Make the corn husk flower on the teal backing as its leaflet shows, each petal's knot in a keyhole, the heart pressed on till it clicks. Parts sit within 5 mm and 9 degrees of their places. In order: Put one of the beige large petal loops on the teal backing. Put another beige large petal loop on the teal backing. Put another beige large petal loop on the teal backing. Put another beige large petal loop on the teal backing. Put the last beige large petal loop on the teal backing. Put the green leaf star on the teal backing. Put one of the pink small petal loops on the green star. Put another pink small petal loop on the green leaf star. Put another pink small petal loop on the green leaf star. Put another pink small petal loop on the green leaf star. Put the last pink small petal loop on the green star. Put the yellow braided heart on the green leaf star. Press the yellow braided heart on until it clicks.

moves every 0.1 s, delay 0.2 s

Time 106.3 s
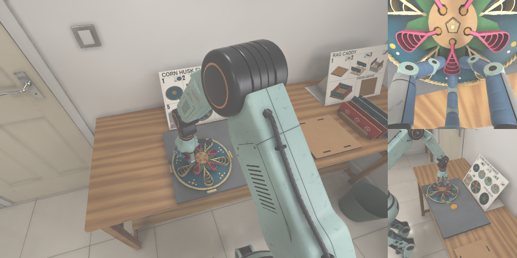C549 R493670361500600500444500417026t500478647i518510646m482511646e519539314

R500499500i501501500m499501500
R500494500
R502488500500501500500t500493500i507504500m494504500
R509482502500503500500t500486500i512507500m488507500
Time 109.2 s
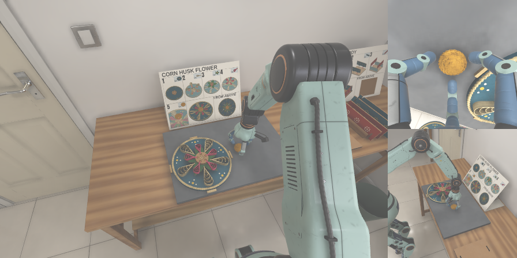C549 R555675379500600500408500462059t500462647i532519647m468519646e550545325

Rt500505500i496498500
Rt500505500i496497500m504498500
Rt500505500i496497500m504498500
Rt500505500i496497500m504498500
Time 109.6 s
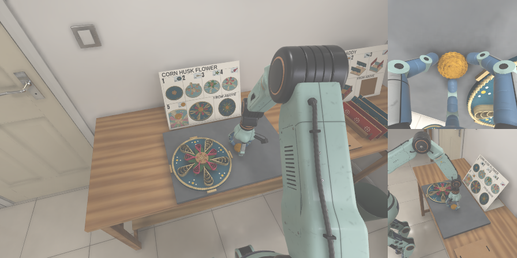C549 R555677379500600500408500462051t500467647i529517647m471517646e550546326

Rt500502499i497499499m502499499
Rt500505498i493496497m506496498
Rt500508497i489494496m510494496
Rt500509497i489493496m511493496
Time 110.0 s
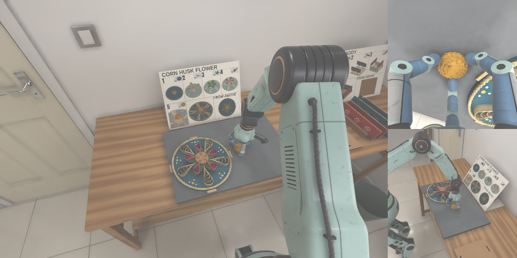C549 R555677379500600500408500462047t500469647i527516647m473516647e550545326

R500499500
R500495500
R499488500
R495476498
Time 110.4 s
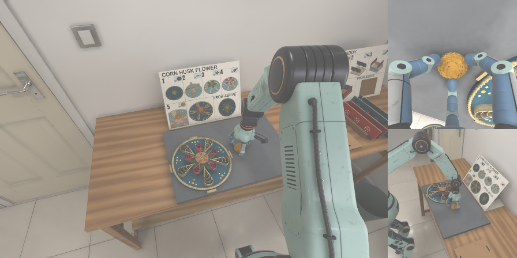C549 R555676379500600500408500462044t500470646i526515646m473515646e550545326

R488468495
R473471489500501500500
R459479483
R449489480499501500500
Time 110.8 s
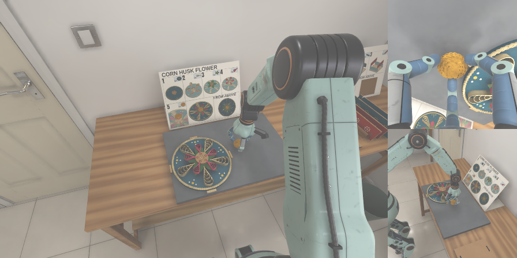C549 R551666377500600501408500462044t500470646i526515646m473515646e549539321

R446496478499501500500
R447500478
R448500478
R452501480500501501500
